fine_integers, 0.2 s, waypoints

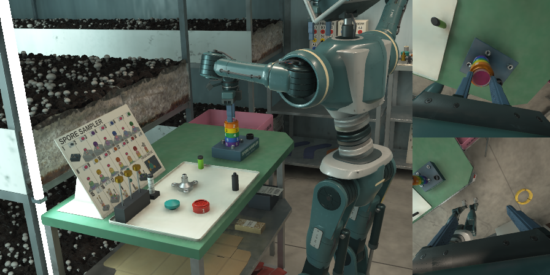R 353 -325 1316, 0 0 -100, 0 -100 0, 110. L 510 62 1026, 0 0 -100, 52 -85 0, 38. Base. Camera -866 1485 1653, 69 -64 -34, -69 -72 -6
35305,-32521,131552,-31408,-23,10,11000,51025,6200,102596,-30240,-8476,-62,3803,0,0,0

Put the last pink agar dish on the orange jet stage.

35357,-32533,131480,-31407,-17,20,11000,51025,6200,102596,-30233,-8464,-53,4868,5,73,6
